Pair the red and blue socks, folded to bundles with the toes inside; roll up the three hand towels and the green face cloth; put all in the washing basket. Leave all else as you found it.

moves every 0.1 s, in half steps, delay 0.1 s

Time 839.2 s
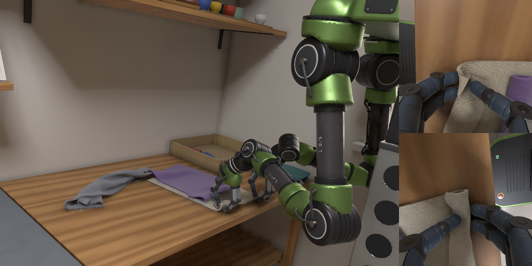C513 R572626563494600505566507425012t500486644i512516645m488514645e671590555 L536627533493600506423491563013t500514643i512484645m488484645e589587442

R500504500498498499500t500499501 Li500498501m500499501
Rt500500501i500499500 L500506500t500504502
Lt500505502m500499501
Rt500503499i500496499m500497499 Lt500503501m500500501
R501506498t500507497i500493498m500494498 L500504500t500499500i500502499m500503499
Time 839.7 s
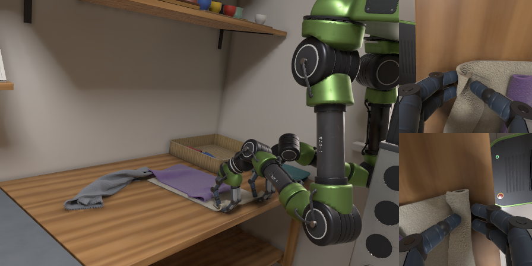C513 R572626563494600504567507426013t500486644i512516646m488515646e671590554 L536627533493600506423491563015t500515643i512482646m488483646e589587441

Ri500493498m500494498 Lt500496499i500505498m500505498
Li500505499
Rt500510496i500490496m500494498 Lt500492497i500507498m500507497
Rt500513495i500487495m500492497 Lt500487495i500510497m500511497
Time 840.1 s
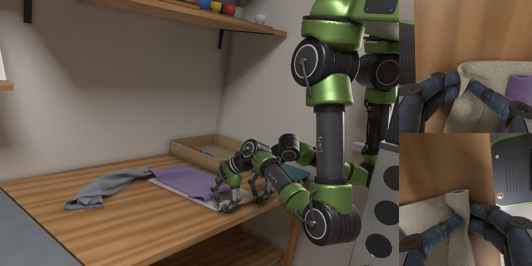C513 R572627563494600504567507426007t500488643i512515646m488510644e671590555 L536627533493600506423491563010t500513643i512486645m488486645e589587441

Rt500517492i500483493m500488495 L500506500t500482492i500513495m500515495
Rt500516492i500485494m500487495 Lt500482491i500513495m500515494
R502504501 Lt500483492
Rt500514493i500487495m500488495 Lt500485493i500510496m500513495
R502506501t500513494i500488495m500489496 Lm500512496
Ri500489495m500490496 Lt500486494i500509497m500511496
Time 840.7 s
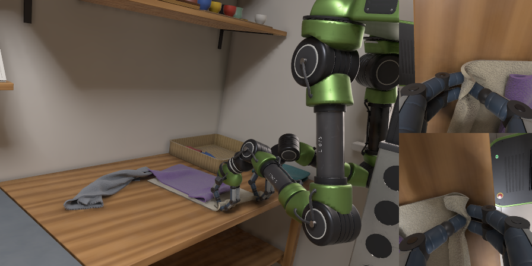C513 R572627563494600504567507426000t500492642i512510645m488509644e671590554 L536627533493600506423491563003t500510642i512491644m488490644e589587442

Rt500512495i500489496 Lt500487494i500508497
Rt500511495i500490496m500491497 Lm500510496
Rt500516492i500486494m500487495 Lt500483491i500512495m500514494
Rt500517491i500485493m500486494 Lt500482491m500515494
Li500513495
Ri500485493
Rt500517491
hold
Lt500481491m500515494
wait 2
R499484502501498498500 L503490499499498497500t500481490i500513494m500516493
R495464504503496499500 L503478502499494497500
R491448506504494500500i500485493m500485494 L502466504499492497500
R490442508504492500500t500517491 L500462504501492498500
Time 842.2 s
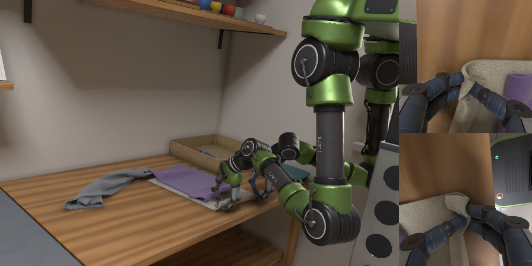C513 R572624563495600505568507427000t500493641i512510645m488509644e670590554 L536625533494600506422492562002t500509642i512491644m488490644e589587442

R486446510i500485493 L496462507
R484450514 L492464509
R479454518502500501500 L487468513
R477458521 L484470514
